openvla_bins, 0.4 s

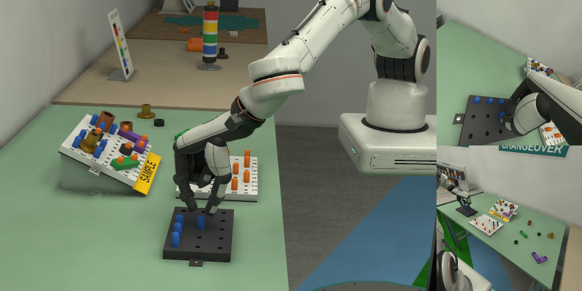R -32 110 1364, -3 95 31, -84 -19 50, 6, tips 21 46 176, 22 87 178, 9 62 106, -14 57 93, -30 55 84. Camera 591, 3 -95 -31

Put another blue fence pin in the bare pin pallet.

127 143 133 128 128 128 2 128 131 128 129 125 128 128 128 128 128 128 128 128 128 128
